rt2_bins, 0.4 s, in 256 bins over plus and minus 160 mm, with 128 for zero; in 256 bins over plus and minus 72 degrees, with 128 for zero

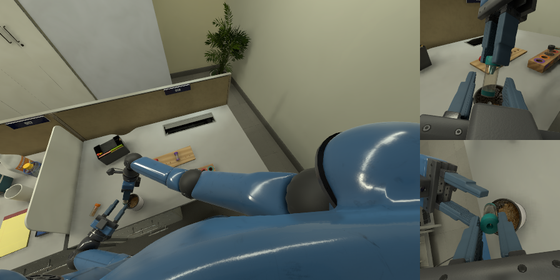R 413 313 157, -30 51 -81, 92 -7 -38, 26. L 381 352 136, 74 -66 -12, -67 -72 -19, 42. Base. Camera 98 -23 922, 53 -19 -83, -33 -94 0

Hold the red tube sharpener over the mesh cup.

0 149 57 141 114 126 109 207 189 113 140 137 158 155 140 128 128 128
